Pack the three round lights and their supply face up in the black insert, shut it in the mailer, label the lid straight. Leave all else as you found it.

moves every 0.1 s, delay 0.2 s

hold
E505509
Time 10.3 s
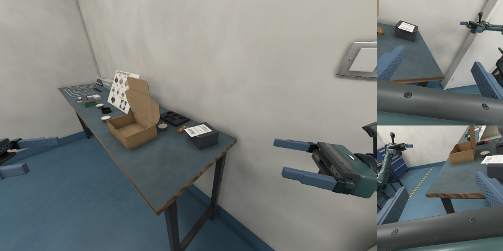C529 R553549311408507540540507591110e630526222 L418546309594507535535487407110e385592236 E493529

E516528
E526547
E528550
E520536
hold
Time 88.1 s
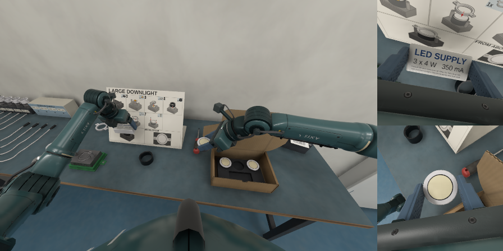C541 R514593337444576532549500587053e613546288 L422608373503594534600500490096e403581285 E500541

B479462483
B480464483
B481466484
B482468485
B483470486
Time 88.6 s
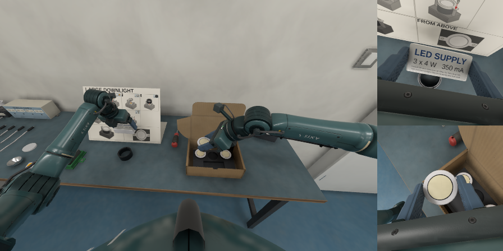C541 R514593337444576532549500587053e613546288 L422608373503594534600500490096e403581285 E500541

B485473487
B486476489
B488479491
B491483492
B493487494
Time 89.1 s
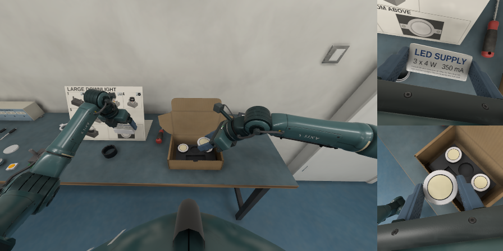C541 R514593337444576532549500587053e613546288 L422608373503594534600500490096e403581285 E500541

B495491496
B497494497
hold
hold
hold
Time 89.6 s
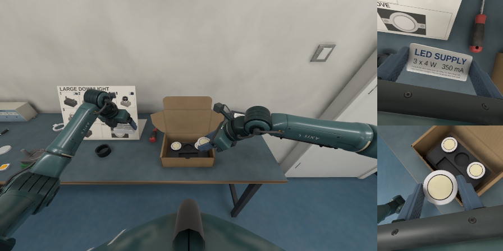C541 R514593337444576532549500587053e613547288 L422608373503594534600500490096e403581286 E500541

hold
hold
R492510514
R484521529
R480527536500499500500
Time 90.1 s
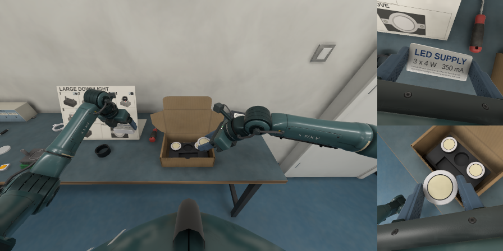C541 R513594339444576532549499587053e611547290 L422607373503594534600500490096e403581286 E500541

R481526536500499500500
R481525536
R481526535
R483526532500499500500
R486527527
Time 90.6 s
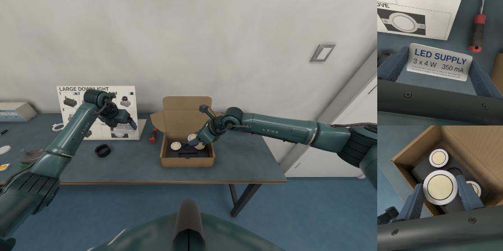C541 R503608357444577531548500588053e596555300 L422608373503594534600500490096e403581285 E500541

R491527518
R496527508
R499518503
hold
R500500500
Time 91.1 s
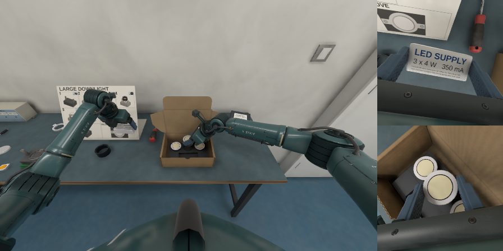C541 R498621365443577530547500588053e586562303 L422608373503594534600500490096e403581285 E500541

hold
R500501500499500498500
R499510501495500490500
R498519502491500482500
R498518501492500485500
R499511500
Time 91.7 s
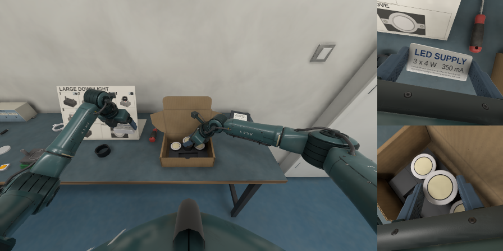C541 R498624366451583527547500588053e579560306 L422608373503594534600500490096e403581286 E500541

R499505501
R496502502501500501500
R497502501503500505500
R501503499505500510500
R504504498507500513500e522511489
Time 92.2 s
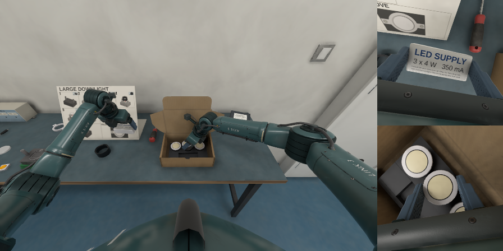C541 R497628366458588523547500588053e576561307 L422608373503594534600500490096e403581285 E500541

R504505498507500513500
R502506499504500508500
R501506500501500503510
R499503500500500500509
hold
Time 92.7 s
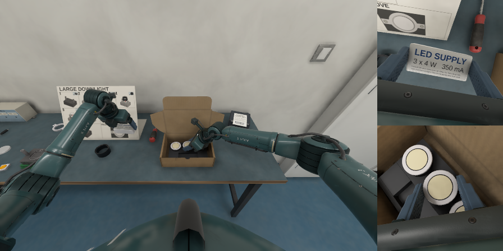C541 R498631366443577530547500588053e583566302 L422608373503594534600500490096e403581285 E500541

hold
R501498500 L504499499
R501483500 L522499493500499500500
R504467499500501500500 L542499487500498500500e506504501
R510459496501503500500 L553499484500497500500e505500504
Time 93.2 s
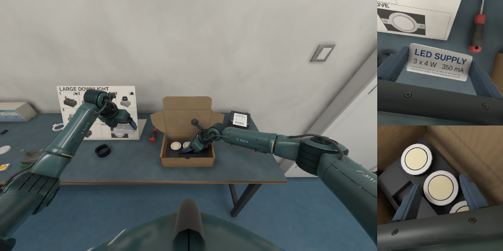C541 R498631366444577530547500588062e584565302 L423608372503594534600500491096e404582285 E500541

R518461492500506500500 L554499485e506498507
R526464489500509500500 L554500485500498499500e509497510
R532465486500511501500 L554501485500498499500e512495512
R535466485500511501500 L554501484500497500500e515494514
R535466485500512500500 L555502485500497500500e518492516
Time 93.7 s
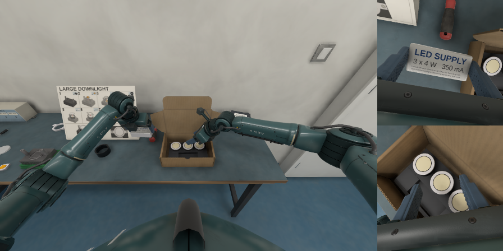C541 R507611362447577537556499583062e598554299 L450607364501594534600500495096e408580289 E500541

R535467485500512500500 L554503486e521491517
R535466485500512500500 L554505486500498499500e524492517
R536466484500512500500 L554507486500497499500e527492517
R536465484500512500500 L553510488e531494515
R536466485500512500500 L549513490500498499500e531493513
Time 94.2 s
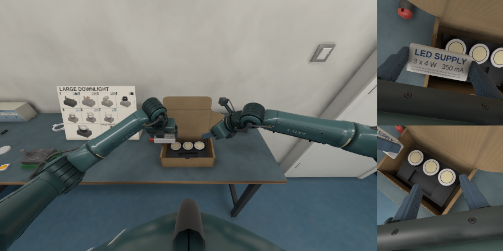C541 R525593354455576548573500569062e614546287 L478609357500594535600500500096e420577298 E500541

R533469486500511500500 L543517491500498500500e530498508
R520480491500507500500 L528523494500498500500
R507492496 L515526496
R500500500 L505519499
hold
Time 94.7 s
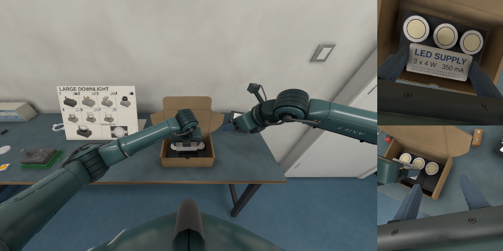C541 R540579347464575555583500555062e622540277 L499618352498594534600501504096e432577301 E500541

hold
L499500499
L499500500
hold
hold
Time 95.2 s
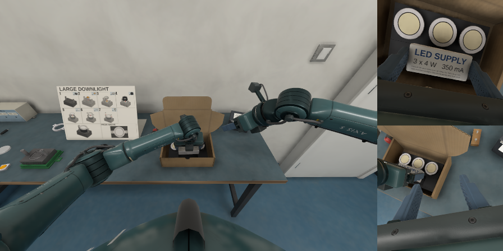C541 R540579347464576555583500555062e623540277 L500622352499594534600500504096e433578300 E500541

R499501500 L499499500
hold
hold
hold
L500507498502500501500
L499513496505500503500
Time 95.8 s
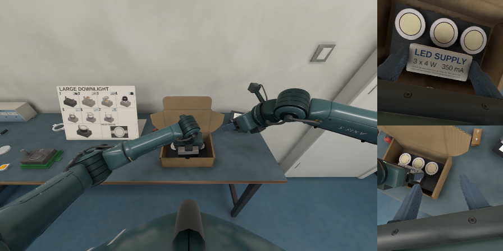C541 R539579347464576555583500555062e622540277 L499622352499594534600500503096e433578300 E500541

L499515495512500506500e497501499
L500511497516501507500e497492505
L500510498512501505500e499491506
L500509499504500502500e501494504
L502507498e503496503
